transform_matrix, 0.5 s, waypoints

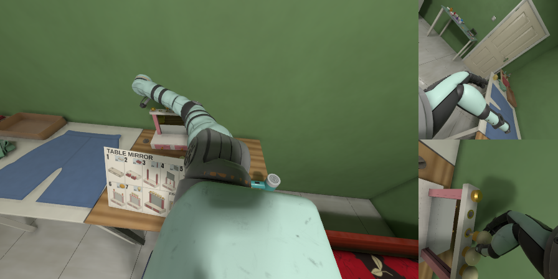R 379 -748 280, -56 -30 -77, 62 -77 -16, 25, tips 13 19 104, 17 56 105, 3 56 105. L 407 108 363, 48 -88 1, -84 -46 29, 81, tips 13 10 103, 18 -89 104, 3 -89 105. Base. Head -80 45. Camera 30 -83 721, 9 -70 -71, -98 -17 5
right matrix: 0.544 0.623 -0.562 0.379 0.571 -0.766 -0.297 -0.748 -0.615 -0.159 -0.772 0.280; gripper: 0.025; thumb: 0.013 0.019 0.104; index: 0.017 0.056 0.105; middle: 0.003 0.056 0.105
left matrix: 0.251 -0.839 0.483 0.407 0.151 -0.458 -0.876 0.108 0.956 0.293 0.012 0.363; gripper: 0.081; thumb: 0.013 0.010 0.103; index: 0.018 -0.089 0.104; middle: 0.003 -0.089 0.105
base: 0.000 0.000 0.000
head: -1.396 0.777

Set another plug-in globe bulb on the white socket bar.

right matrix: 0.538 0.618 -0.573 0.378 0.579 -0.765 -0.281 -0.749 -0.612 -0.180 -0.770 0.272; gripper: 0.010; thumb: 0.014 0.033 0.101; index: 0.017 0.048 0.103; middle: 0.004 0.053 0.104
left matrix: 0.251 -0.839 0.483 0.407 0.151 -0.459 -0.876 0.108 0.956 0.292 0.011 0.363
head: -1.395 0.777
